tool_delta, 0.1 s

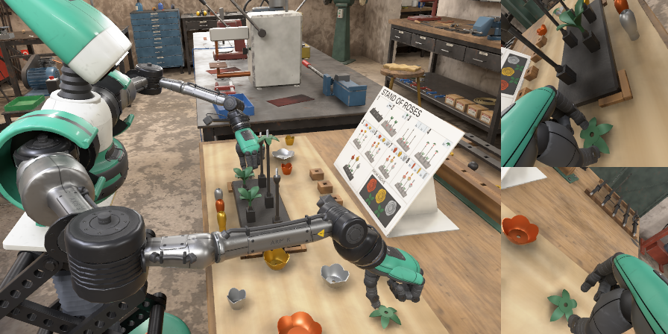R 228 531 532, 4 100 1, 97 -4 22, 21, tips 15 21 125, 15 72 125, 7 43 74, -10 40 66, -22 39 59. L -31 570 1131, 2 100 -2, -46 3 89, 14, tips 15 -24 125, 15 -62 126, 6 -44 69, -10 -41 61, -22 -40 55. Base. Camera 598, -2 44 90, 100 4 0

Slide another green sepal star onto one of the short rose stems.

R500500500500500500499t500500500i500500500m500500500r500500500l500500500 L500499486501500500487t500494499i500504499m500500500r500500500l500500500 B500500500
